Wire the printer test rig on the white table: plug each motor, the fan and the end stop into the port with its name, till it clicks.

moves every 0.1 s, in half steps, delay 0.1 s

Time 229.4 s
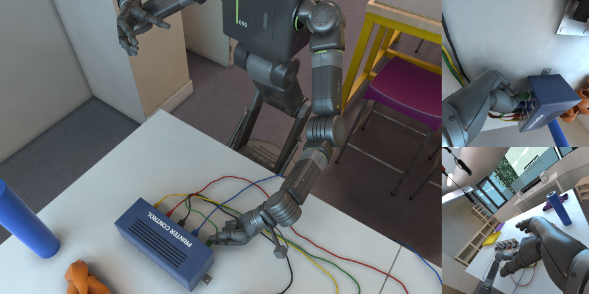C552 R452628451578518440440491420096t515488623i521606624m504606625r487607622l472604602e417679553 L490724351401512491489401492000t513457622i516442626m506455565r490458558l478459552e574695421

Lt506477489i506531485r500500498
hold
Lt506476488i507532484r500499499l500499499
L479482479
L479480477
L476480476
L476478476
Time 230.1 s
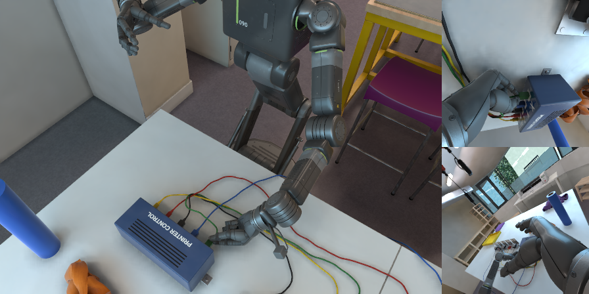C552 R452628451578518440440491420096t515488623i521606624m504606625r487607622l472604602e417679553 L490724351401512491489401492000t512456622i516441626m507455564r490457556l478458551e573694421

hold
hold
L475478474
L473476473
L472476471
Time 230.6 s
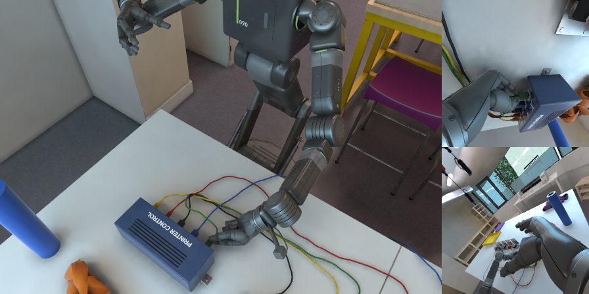C552 R452628451578518440440491420096t515488623i521606624m504606625r487607622l472604602e417679553 L490724351401512491488401491000t512456622i516441626m507455564r490457556l478458551e572694420

L472476469
hold
hold
L482486482
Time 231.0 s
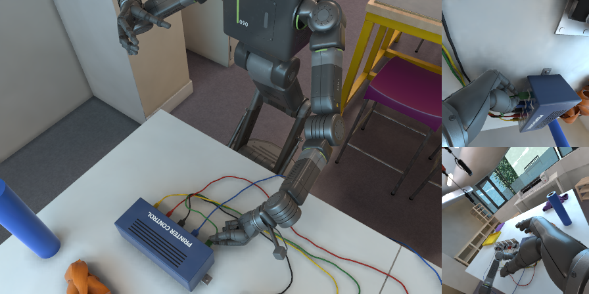C552 R452628452578518440440491420096t515488623i521606624m504606625r487607622l472604602e417679552 L490724351401513492488401491000t512456622i515441626m507455564r490457556l478458551e572693420

L492496494t506478489m500499499e521512508
L498502501t505486493i505524489m500500502r500501501l501501501
L501504504t503501500i501508497m500500504r500502505l501501502
L499502504t502512502i499495500m500503508r500501506l501502507
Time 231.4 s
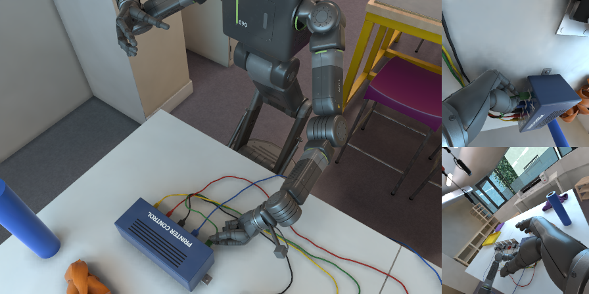C552 R451628450578518440440491420096t515488623i521606624m504606625r487607622l472604602e417679553 L490725351401511490490401493000t513459623i516443625m507455564r490458557l479459552e576696422

L499498502t502512501i499492500m500501508r500501505
Lt502512501i499491500r500500502
L501496502t501506501m500499503r500500502l500501502
Lt500501500i500498500r500500502
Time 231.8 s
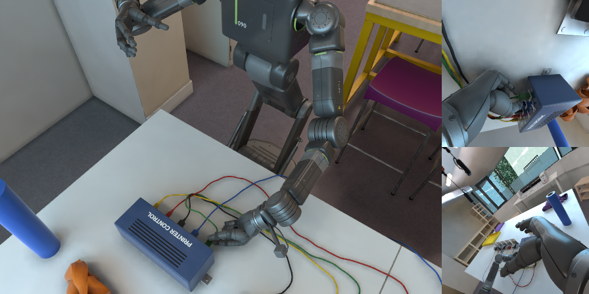C552 R451629450578518440440491420096t515488623i521606624m504606625r487607622l472604602e417679553 L490725351401509490491401494010t515471624i515436625m507457573r490459563l479460558e576696422

Li500500501l500500501
Lt500498500i500501501r500500502l500500501
Lr500501501
Lr500501501
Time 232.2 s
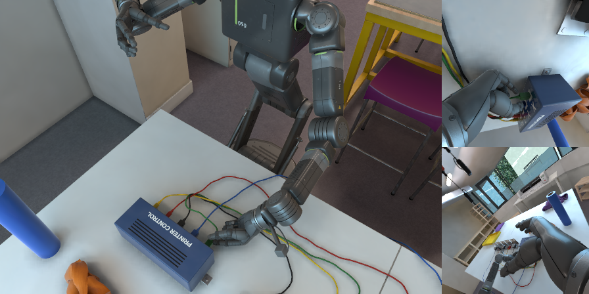C552 R451629450578518440440491420096t515488623i521606624m504606625r487607622l472604602e417679553 L490725351401509490491401494010t515471624i515435626m507456574r490459565l479461560e577696422

L501498502
L501500502
hold
L499500502
hold
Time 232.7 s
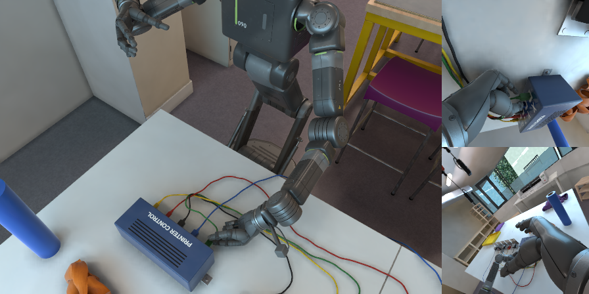C552 R451629450578518440440491420096t515488623i521606624m504606625r487607622l472604602e417679553 L490725351401509490491401494010t515470625i515436626m507456574r490460566l479461560e577696423

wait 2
Lt500497500i500504500
Lt500495500i501506500
Lt500495500i501507500
Lt500495500i501507500
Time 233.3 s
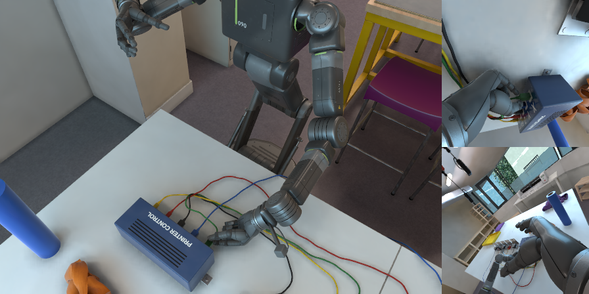C552 R451629450578518440440491420096t515488623i521606624m504606625r487607622l472604602e417679553 L490725351401509490491401494003t515467625i516441626m507456574r490460566l479461560e576696423

Lt500500499i501506500
Lt500495498i500506498
Lt501484494i502515493m500500498r500500498l500500498
Lt502478492i503520490m500500497r500500497l501500497
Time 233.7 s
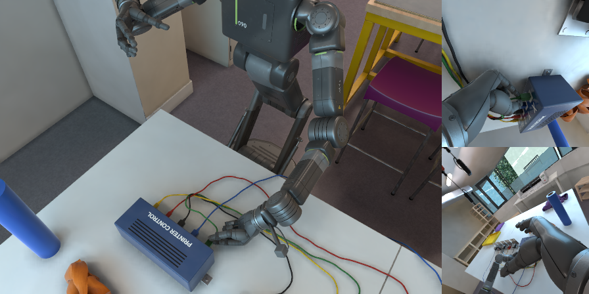C552 R451629450578518440440491420096t515488623i521606624m504606625r487607622l472604602e417679553 L490725351401509490491401494000t514464623i516445625m507456573r490460565l479461559e577696423

L500496500t502484495i503516493m500500497
Lt502484495i501516493m500500497r500500497l501499497
Lt503483494i497515493m500500497r500500497
Lt505483493i501518492m500500497l500500498
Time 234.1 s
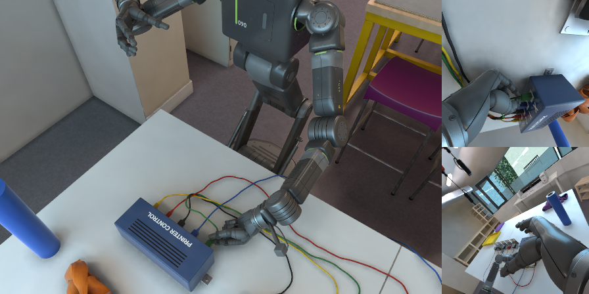C552 R451629451578518440440491420096t515488623i521606624m504606625r487607622l472604602e417679553 L490726352401510490491401493000t512461623i521447624m507456569r490460561l479460555e576696423

Lt505481492i499518491m500500497r500499498l500499498
hold
Lt506480492i503520490m500499498r500499498l500499498
hold
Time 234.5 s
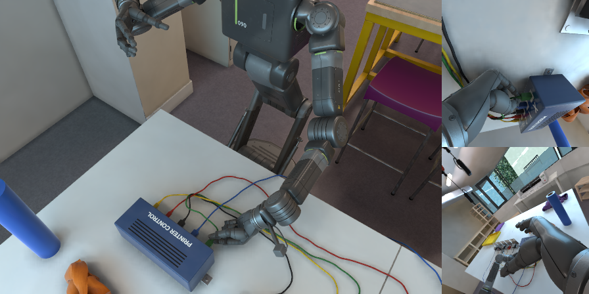C552 R451629451578518440440491420096t515488623i521606624m504606625r487607622l472604602e417679553 L489726352401510490491401493000t511459622i518448624m507456566r490459559l479459553e576696423

L502492491t506479491i503522489m500500498r500499498
L501490489i504523488l500499499
L498488488t506478490i504524487
L498488486t507478489i505526486m500499499r499499499
L497488484t507478489r499499499l500500499
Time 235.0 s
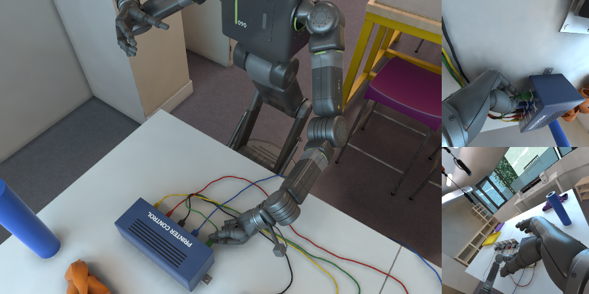C552 R451628451578518440440491420096t515488623i521606624m504606625r487607622l472604602e417679553 L489725352401510490491401493000t511456621i517448624m507456564r490458557l478458552e576696422

L497486482m500499499
L496484480r500499499
L494484479i506527485m500500499
L493482477
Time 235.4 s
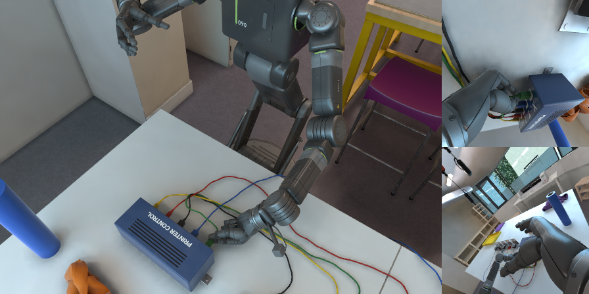C552 R451628451578518440440491420096t515488623i521606624m504606625r487607622l472604602e417679553 L489725352401511491490401492000t511455621i517447625m507455563r490457556l478458551e575695422

L491482476
L490480474
L489480472
hold
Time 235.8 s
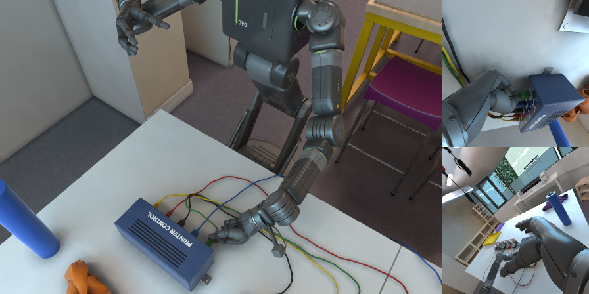C552 R452628451578518440440491420096t515488623i521606624m504606625r487607622l472604602e417679553 L489725352401511491490401492000t510454620i516447625m507455563r490457556l478458551e574695421

hold
hold
L487480471
L487478471
L486478469
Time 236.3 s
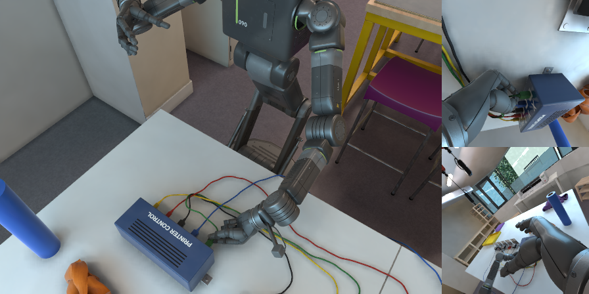C552 R452628452578518440440491420096t515488623i521606624m504606625r487607622l472604602e417679553 L489725352401511491489401492000t510454620i516447625m507455563r490457556l478458551e573694421

L486476467
hold
hold
hold
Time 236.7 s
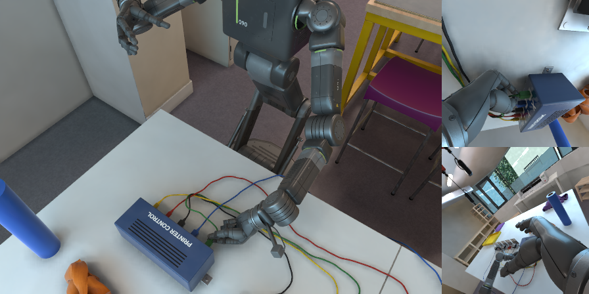C552 R452628452578518440440491420096t515488623i521606624m504606625r487607622l472604602e417679553 L488724352401512491489401491000t510453620i516446625m507455563r490457556l478458551e573694421

L496486478
L505494488t508482491i506528485
L511498495t507489496i504520491m500500502r500501501l500500501
L514500498t506504501i501503498m500501507r500502506l500501503
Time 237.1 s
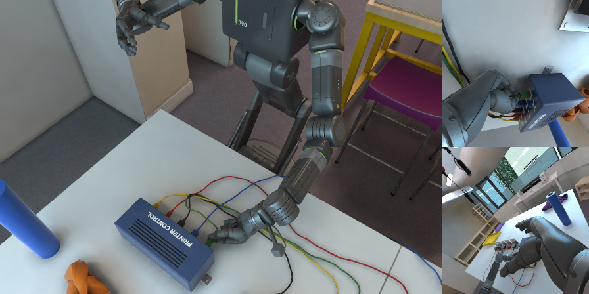C552 R451628451578518440440491420096t515488623i521606624m504606625r487607622l472604602e417679553 L489725352401510490490401493000t511454621i517447625m507455563r490457556l478458551e575696422

L512500498t505515504i499490501r500501506l501503506
L510498497t504516503i498488501r500501504l501502507
L508494498t503515502i498487501m499500502r500500502
Lt501508501i499494500m499500502r500500502
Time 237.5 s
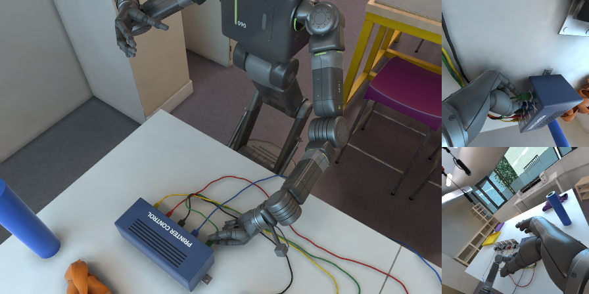C552 R451629450578518440440491420096t515488623i521606624m504606625r487607622l472604602e417679553 L490725351401509490491401494009t515470624i515437625m507456570r490459562l479461558e577697423

L501496504t500502500i500499500r500500502
Lt499498500m500500502r500500502
Lm500500502
Lt500498500r500501501
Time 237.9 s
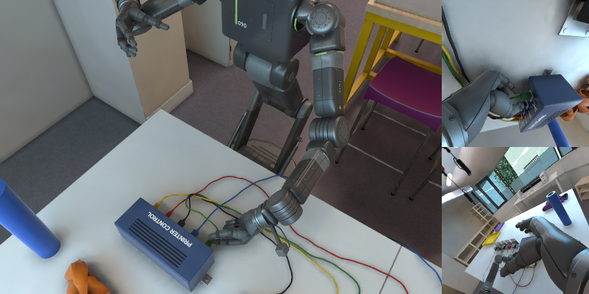C552 R451629450578518440440491420096t515488623i521606624m504606625r487607622l472604602e417679553 L490725352401509490491401494011t515471624i515435625m506456573r490459565l479461559e577697423

L500498500m500500502r500501501
L494498495
L491498490m500501501
L488500489r500500501
L488500489
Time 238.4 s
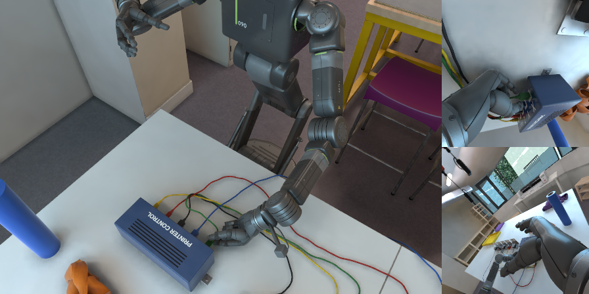C552 R451629450578518440440491420096t515488623i521606624m504606625r487607622l472604602e417679553 L489725350401509490491401494010t515471624i515435625m506456574r490460565l479461559e575696422

hold
hold
hold
hold
hold
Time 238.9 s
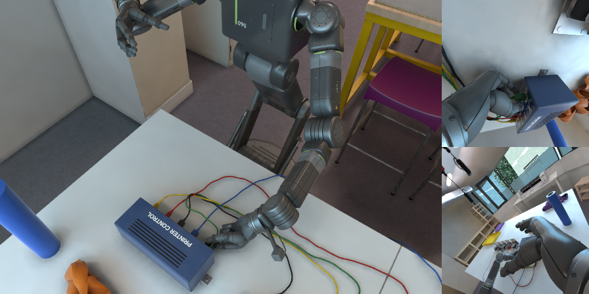C552 R451629450578518440440491420096t515488623i521606624m504606625r487607622l472604602e417679553 L488725349401509490491401494010t515471624i515435625m506457574r490460566l479461559e573695421

Lt500495500i500505500
hold
Lt500495500i500505500
Lt500501500i501505500
Lt500501500i501505500
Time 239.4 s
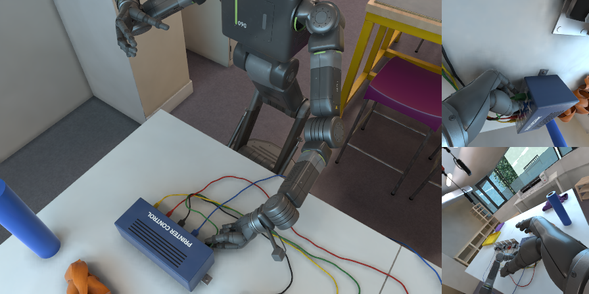C552 R451629450578518440440491420096t515488623i521606624m504606625r487607622l472604602e417679553 L488725349401509490491401494004t515467625i516440626m506457574r490460566l479461559e573695421

Lt501493498i501506498
Lt502481494i503516493m500500498r500500497l500500498
Lt503470488i505525487m500500497
Lt503469486i505528485m500500497r500500497l501500497
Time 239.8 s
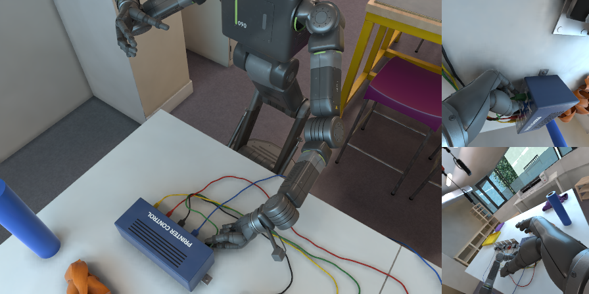C552 R451629450578518440440491420096t515488623i521606624m504606625r487607622l472604602e417679553 L488725349401509490491401494002t515466624i517443625m506457573r490460565l478461558e573695421

Lm500500497r500500497
Lm500500497r500500497l501499498
Lt504471487m500500497r500500497l501499498
Lm500500497r500500497l500500498
Lm500500497l500500498
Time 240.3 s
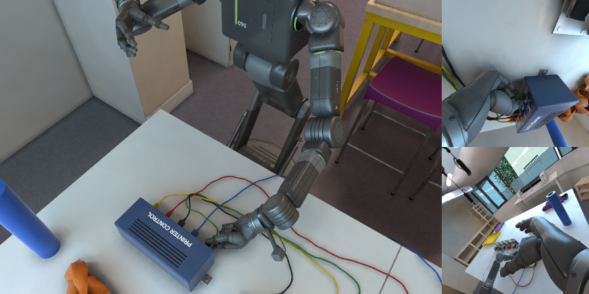C552 R451629450578518440440491420096t515488623i521606624m504606625r487607622l472604602e417679553 L488725349401509490491401494000t515465624i517443625m506456568r490460560l479460554e573695421

L503498503m500500497r500499497l500500498
L504498505
L506498505m500500497l500499498
L506498507
Lm500499498r499499499
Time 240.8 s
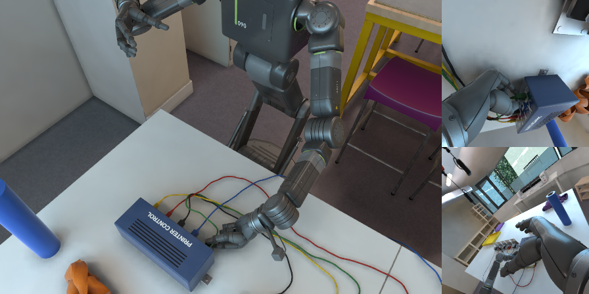C552 R451629450578518440440491420096t515488623i521606624m504606625r487607622l472604602e417679553 L488725349401509490492401494001t516465624i517443625m506456564r490459557l478459552e574695422

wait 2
L503498503r500499499l500499500
L502498501t502477491i503522490
L502498499t501492498i501508498l501500500
L500498500t500501500i500499500r500501500l500501500
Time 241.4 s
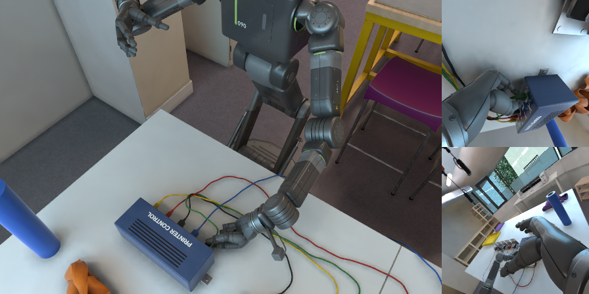C552 R451629450578518440440491420096t515488623i521606624m504606625r487607622l472604602e417679553 L488725349401509490491401494001t516465624i517443625m506455563r490458556l478458551e573695421

Lt500501500i499499500
L500498500t500502499i499498499
hold
Lt501503500i500497500
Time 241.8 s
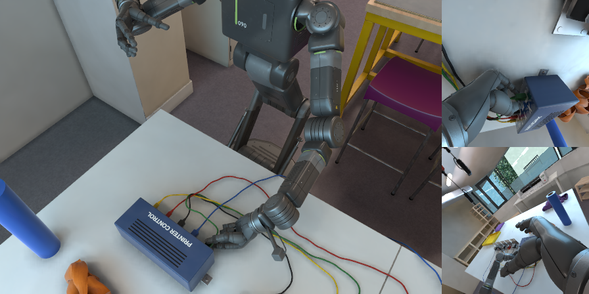C552 R451629450578518440440491420096t515488623i521606624m504606625r487607622l472604602e417679553 L488725349401509490491401494005t515468624i516440625m506455563r490459556l478459551e573695421

Lt501503500
Lm500500501r500500501l501500501
L501496502t499501500i499499500m500501505r500501504l501502502
Li499499500m500500506r500501503l501501505
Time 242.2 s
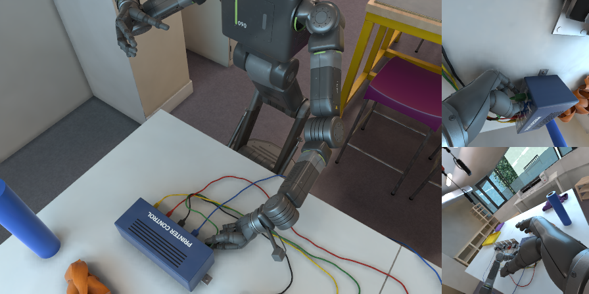C552 R451629450578518440440491420096t515488623i521606624m504606625r487607622l472604602e417679553 L488725349401509490491401494010t516471624i517438625m506456563r490459557l478459552e573695421

Li499499500m500500504r500501506
L501496502m500500502r500500505l500500503
Lm500500502r500500504l500500502
Lr500500502l500500502
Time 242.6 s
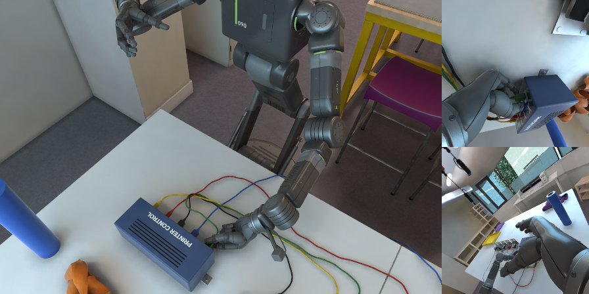C552 R451629450578518440440491420096t515488623i521606624m504606625r487607622l472604602e417679553 L488725349401509490491401494010t515471624i516436625m506456569r490460563l478460556e573695421

Lm500500502r500500502
L509494503m500500502l500500502
L521490506m500500502
L538478509t500506500i500493500m500500502l501500501
L553464515t500511500i500488500m500500502
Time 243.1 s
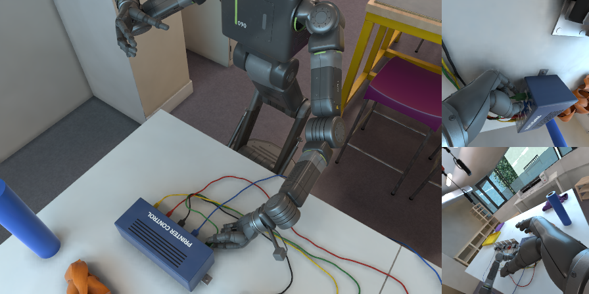C552 R451629450578518440440491420096t515488623i521606624m504606625r487607622l472604602e417679553 L490724349401509489491401494010t515471624i516436625m507456572r490460566l478461559e577695422

L559446522t500516500i500481499m500500502
L554436526t500518500i500482500
L546428528t500518500i500483500
L538424528t500518500i500484500
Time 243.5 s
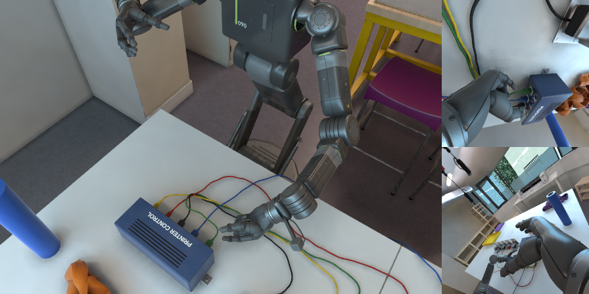C552 R452628450578518440440491420096t515488623i521606624m504606625r487607622l472604602e417679553 L501714353401509489491401494039t515489624i515415625m507456574r490460566l479460559e589696423

L532422530t500518500i500486500e549482496
L528418529t500514499i500489499
L524424530t500509498i500492498
L519428528
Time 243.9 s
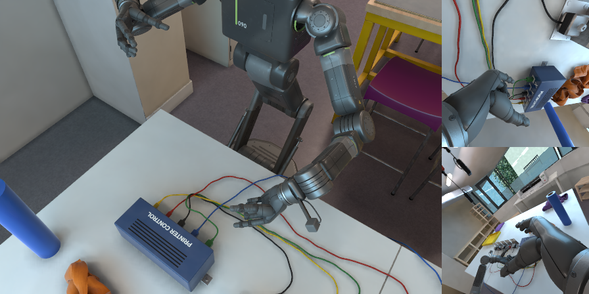C552 R451629450578518440440491420096t515488623i521606624m504606625r487607622l472604602e417680553 L507699358401509489491401494068t515510624i515397625m507456574r490460566l479460559e597692423

L515442523i500498499
L509458516t500501500
L505474509
hold
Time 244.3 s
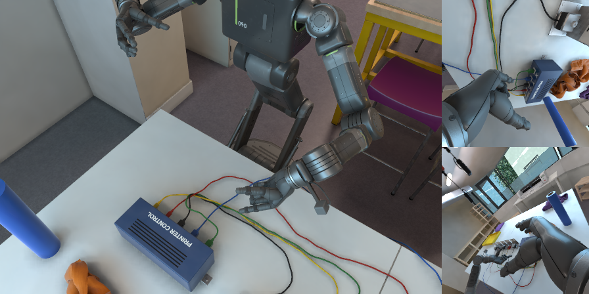C552 R451629450578518440440491420096t515488623i521606624m504606625r487607622l472604602e417680553 L509690362401509489491401494071t515513623i515398625m507456574r490460566l479460559e600690422

hold
hold
hold
hold
